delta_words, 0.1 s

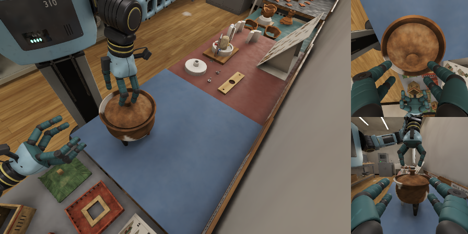R -262 429 239, 68 -9 72, 73 -2 -69, 78, tips 18 -47 131, 19 47 132, -19 47 131, -19 -46 131. L -136 383 363, -16 98 -9, 63 3 -78, 70, tips 18 43 131, 19 -43 131, -19 -38 131, -19 38 131. Camera 1436, 7 81 59, 100 -8 0

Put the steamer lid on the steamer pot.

R right 0 tipaway 0 open 1t500501500i500500500m500500500r500500501 L right 4 up 43 away 32 tipaway 0 open 2t500501500i500498499m500494500r500505500
